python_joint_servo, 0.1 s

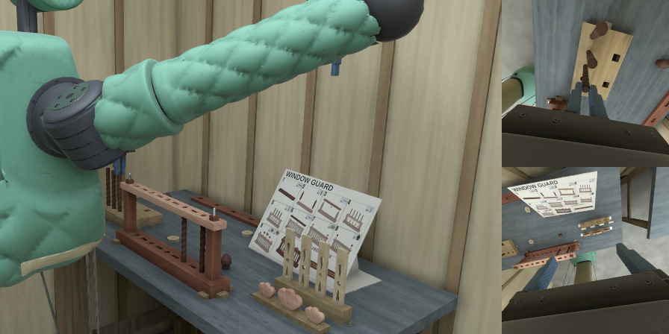R joints 126 47 -102 104 -63 98 -124, 707 -216 623, 0 0 -100, 0 -100 0, 110. L joints 108 89 -122 113 85 -78 -65, 582 612 194, 0 0 -100, 100 0 0, 14. Torso joints 772. Base. Camera -320 -1099 666, 66 72 -22, 74 -67 5
right.servo_j([2.199, 0.814, -1.786, 1.812, -1.103, 1.711, -2.156])
right.gripper.move(0.110)
left.servo_j([1.893, 1.552, -2.121, 1.981, 1.484, -1.353, -1.130])
left.gripper.move(0.014)
torso.move(0.772)
base.move(0.000, 0.000, 0.000)

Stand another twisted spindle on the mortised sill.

left.servo_j([1.896, 1.555, -2.114, 1.983, 1.487, -1.363, -1.131])
left.gripper.move(0.000)
